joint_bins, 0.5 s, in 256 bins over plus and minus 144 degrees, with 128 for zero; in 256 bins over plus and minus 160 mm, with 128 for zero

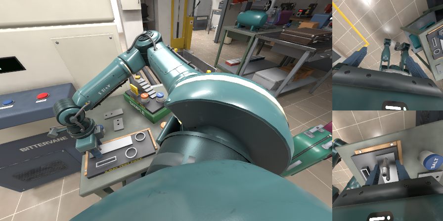R joints 100 44 -117 114 -91 69 -160, 405 -184 29, 0 -1 -100, 74 -67 0, 44. L joints 131 50 -95 123 -53 98 -105, 307 173 296, 0 0 -100, 0 -100 0, 110. Torso joints 357. Base. Head -65 43. Camera 63 -75 470, 30 -66 -69, -91 -42 0

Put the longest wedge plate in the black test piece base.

128 128 128 128 128 128 128 129 128 128 128 128 128 128 128 255 128 128 128 128 128 128
